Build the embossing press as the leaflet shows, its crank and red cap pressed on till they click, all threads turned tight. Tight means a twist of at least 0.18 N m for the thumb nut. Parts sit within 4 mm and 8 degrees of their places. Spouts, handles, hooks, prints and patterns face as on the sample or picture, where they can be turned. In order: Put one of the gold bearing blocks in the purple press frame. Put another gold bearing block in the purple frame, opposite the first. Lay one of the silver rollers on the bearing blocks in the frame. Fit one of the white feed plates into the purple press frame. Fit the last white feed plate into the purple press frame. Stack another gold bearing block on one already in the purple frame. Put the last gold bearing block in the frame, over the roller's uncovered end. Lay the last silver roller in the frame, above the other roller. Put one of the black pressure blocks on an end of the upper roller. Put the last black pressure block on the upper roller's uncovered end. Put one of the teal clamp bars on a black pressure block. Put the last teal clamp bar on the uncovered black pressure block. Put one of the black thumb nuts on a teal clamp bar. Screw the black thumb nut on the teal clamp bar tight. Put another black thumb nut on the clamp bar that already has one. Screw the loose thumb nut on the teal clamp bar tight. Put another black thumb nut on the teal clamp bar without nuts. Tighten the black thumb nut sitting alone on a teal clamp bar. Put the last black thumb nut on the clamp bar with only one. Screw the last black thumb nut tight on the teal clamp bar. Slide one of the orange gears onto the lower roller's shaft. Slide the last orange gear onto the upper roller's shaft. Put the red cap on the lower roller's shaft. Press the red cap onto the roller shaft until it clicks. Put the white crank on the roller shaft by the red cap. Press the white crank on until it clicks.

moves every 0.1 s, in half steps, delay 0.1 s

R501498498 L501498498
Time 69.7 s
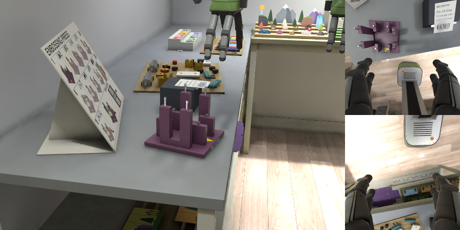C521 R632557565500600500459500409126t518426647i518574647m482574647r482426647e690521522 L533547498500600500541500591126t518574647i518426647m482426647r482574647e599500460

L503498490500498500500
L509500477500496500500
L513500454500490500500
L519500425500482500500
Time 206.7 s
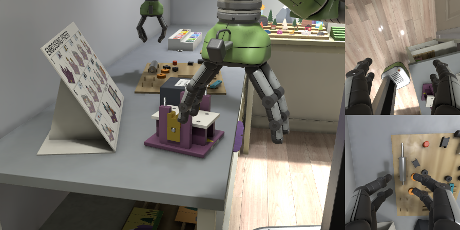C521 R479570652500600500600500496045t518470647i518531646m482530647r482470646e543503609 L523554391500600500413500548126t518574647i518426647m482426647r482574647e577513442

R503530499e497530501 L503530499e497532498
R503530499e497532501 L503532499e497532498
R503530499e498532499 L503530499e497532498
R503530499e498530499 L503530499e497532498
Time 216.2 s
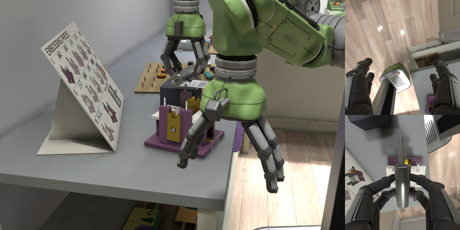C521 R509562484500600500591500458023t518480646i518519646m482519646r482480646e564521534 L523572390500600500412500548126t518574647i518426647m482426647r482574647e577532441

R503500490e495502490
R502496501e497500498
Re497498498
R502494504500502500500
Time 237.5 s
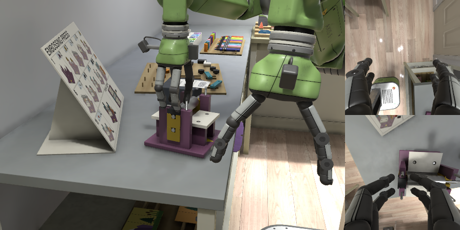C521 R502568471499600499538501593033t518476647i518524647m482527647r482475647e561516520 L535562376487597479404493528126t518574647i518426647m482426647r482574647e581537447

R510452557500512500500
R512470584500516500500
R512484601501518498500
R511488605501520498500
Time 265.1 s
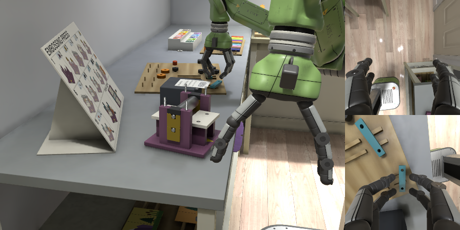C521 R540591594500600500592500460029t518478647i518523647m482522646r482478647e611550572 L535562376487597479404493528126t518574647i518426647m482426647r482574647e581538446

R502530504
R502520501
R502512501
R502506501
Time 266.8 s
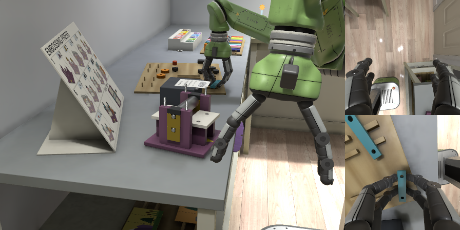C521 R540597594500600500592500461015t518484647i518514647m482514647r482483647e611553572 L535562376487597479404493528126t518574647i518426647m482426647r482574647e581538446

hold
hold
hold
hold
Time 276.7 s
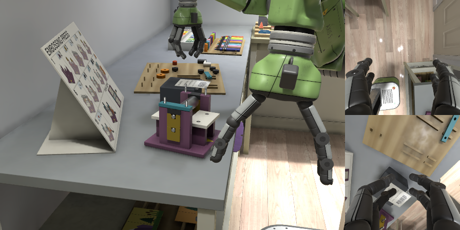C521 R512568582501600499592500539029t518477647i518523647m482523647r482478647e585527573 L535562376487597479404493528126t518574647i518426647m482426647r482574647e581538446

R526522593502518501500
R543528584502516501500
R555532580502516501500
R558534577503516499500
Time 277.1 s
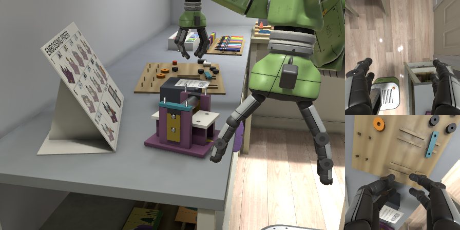C521 R521574600500600499596501527029t518477647i518523647m482523647r482478647e591532578 L535562376487597479404493528126t518574647i518426647m482426647r482574647e581538446

R557540576501516498500
R551542578500516500500
R544542578502516501500
R539540570503514499500
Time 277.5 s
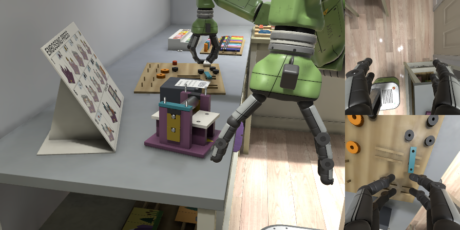C521 R532584617500600499599500515029t518477647i518523647m482523647r482478647e597538581 L535562376487597479404493528126t518574647i518426647m482426647r482574647e581538446

R529528553501510498500
R518516532500506500500
R508506514
hold
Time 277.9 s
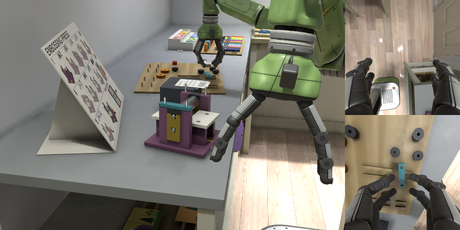C521 R535587623500600499599500512029t518477647i518523647m482523647r482478647e598540583 L535562376487597479404493528126t518574647i518426647m482426647r482574647e581538446

hold
R503500499
R503500502
R500504507
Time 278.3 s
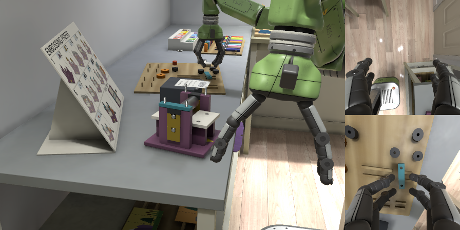C521 R535587623500600499599500512029t518477647i518523647m482523647r482478647e598540583 L535562376487597479404493528126t518574647i518426647m482426647r482574647e581538446

R497512512
R497524517503500499500
R497532517
R500534512
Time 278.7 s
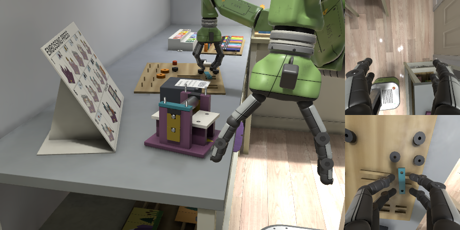C521 R534592626501600500599499512029t518477647i518523647m482523647r482478647e597542584 L535562376487597479404493528126t518574647i518426647m482426647r482574647e581538446

R501532505
R502524501
R502512501
R502504501
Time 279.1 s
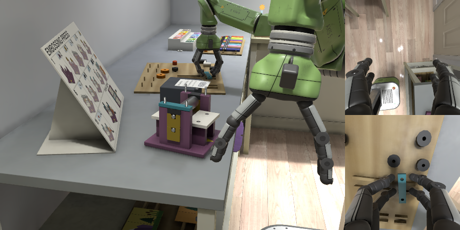C521 R534597626501600500599499512029t518477647i518523647m482523647r482478647e597545584 L535562376487597479404493528126t518574647i518426647m482426647r482574647e581538446

hold
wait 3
R501500498
hold
hold
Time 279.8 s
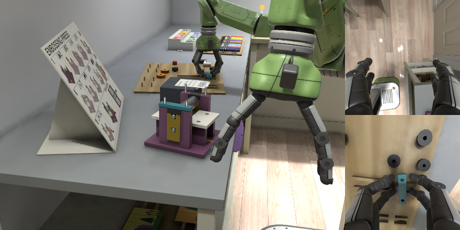C521 R534597626500600501599500512029t518477647i518523647m482523647r482478647e597545584 L535562376487597479404493528126t518574647i518426647m482426647r482574647e581538446

hold
Rt500508500i500494500m500495500r500506500
hold
Ri500494500m500494500r500506500
Ri500496499m500495499r500504499
R500498500t500501500
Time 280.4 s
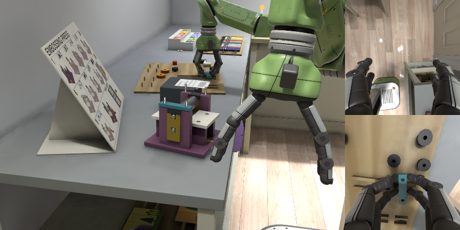C521 R534597626500600500599500512017t518484647i518517647m482517647r482484647e597545584 L535562376487597479404493528126t518574647i518426647m482426647r482574647e581538446

Rt500502500i500495499
Rt500503500i500494499m500496500r500503500
Rt500504500i500493499m500495500r500504499
Rt500505499i500493498r500506499
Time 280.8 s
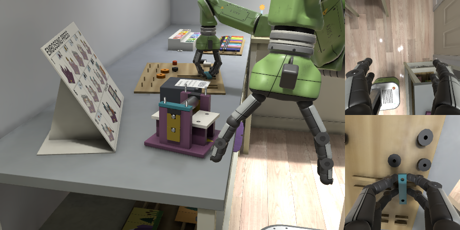C521 R533597626500600500599500512015t518485648i518515647m482516647r482484647e597545584 L535562376487597479404493528126t518574647i518426647m482426647r482574647e581538446

Rt500505498i500492497m500495499r500507498
Rt500506496i500493497m500494498r500508497
hold
R502498501
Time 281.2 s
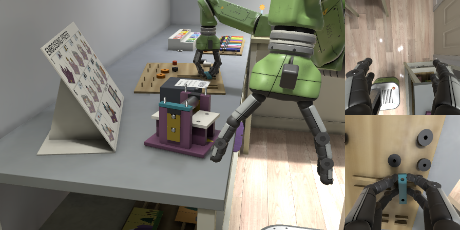C521 R533597626500600500599500512014t518485646i518515647m482515648r482485647e597545584 L535562376487597479404493528126t518574647i518426647m482426647r482574647e581538446

R502486501
R501470498e496496502 Le500498500
R497450486500498500500
R489436472500494500500
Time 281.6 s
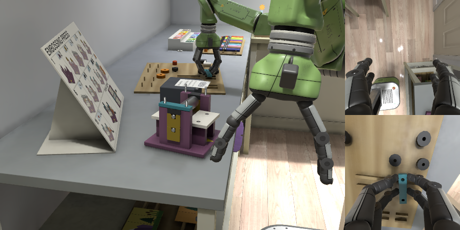C521 R533591625500600501599500512014t518486646i518516647m482516648r482485647e597543584 L535562376487597479404493528126t518574647i518426647m482426647r482574647e581538446

R479436450500488500500
R470446430498482499500
R460450420498480499500
R454454418498480499500
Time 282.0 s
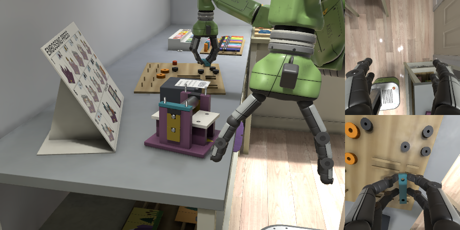C521 R526579611500600501597499524014t518486646i518516647m482516648r482485647e594536581 L535562376487597479404493528126t518574647i518426647m482426647r482574647e581538446

R448456420500480500500
R445460420499480502500
R451464419497480501500
R459470412497480501500
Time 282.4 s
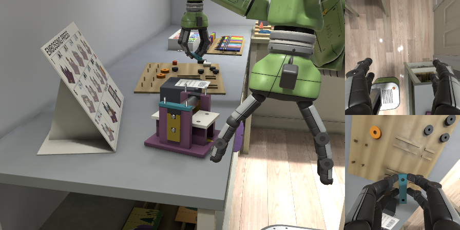C521 R516571595500600501593499537014t518486646i518516647m482516648r482485647e586530577 L535562376487597479404493528126t518574647i518426647m482426647r482574647e581538446

R472476406499478502500
R485480400499478502500
R495482399499478502500
R501484398500476500500
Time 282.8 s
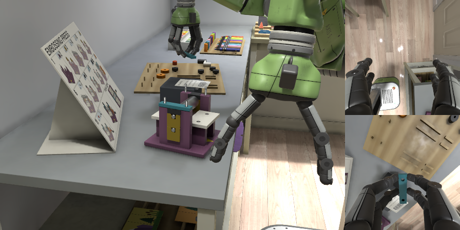C521 R510566574500600501586499551014t518486646i518516647m482516648r482485647e583527570 L535562376487597479404493528126t518574647i518426647m482426647r482574647e581538446

R504486397498476499500
R502484396497476501500
R496484397497478501500
R491484399497478501500
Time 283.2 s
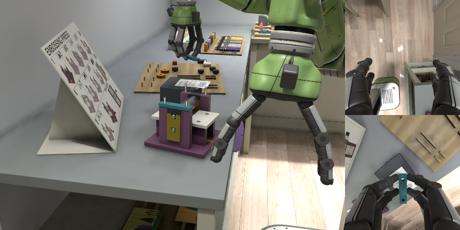C521 R510562548500600501574499568014t518486646i518516647m482516648r482485647e581524562 L535562376487597479404493528126t518574647i518426647m482426647r482574647e581538446

R493490400500476500500
R498494398500476500500
R505500395497478501500
R509504396497478501500e489494456
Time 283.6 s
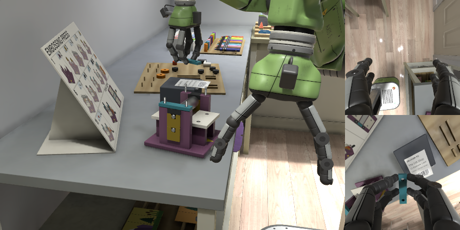C521 R509561528501600502562499578014t518486646i518516647m482516648r482485647e577522552 L535562376487597479404493528126t518574647i518426647m482426647r482574647e581538446

R512506395497476501500e491488453
R513508398499478502500e489494452
R510514413499482502500
R508518432497484501500
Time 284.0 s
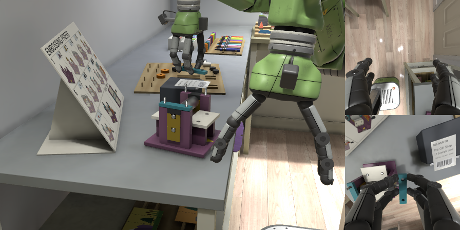C521 R511563505500600502548498588014t518486646i518516647m482516648r482485647e574521541 L535562376487597479404493528126t518574647i518426647m482426647r482574647e581538446

R505518461
R503516488497496501500
R502508501
hold
